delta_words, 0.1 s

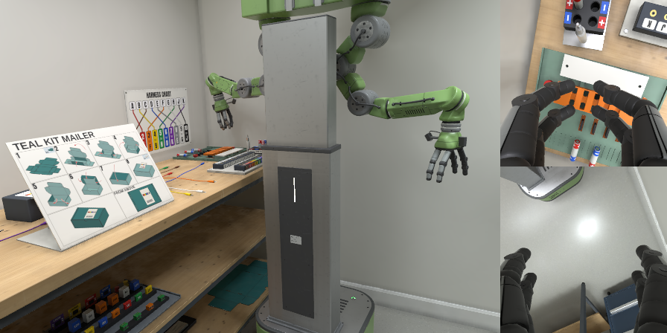R 665 333 1206, 0 100 0, 87 0 50, 126, tips 18 -74 147, 18 74 147, -18 74 147, -18 -74 147. L -138 212 2002, 22 98 4, -24 9 -97, 22, tips 18 19 147, 18 -18 147, -18 -19 146, -18 19 146. Base. Camera 370, -1 22 98, 100 5 0

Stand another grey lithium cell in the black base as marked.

R right 0 L left 39 down 5 away 4 tipaway 3 cw 2 tipleft 9 close 1i500500500m500500500r500500500 B500500500
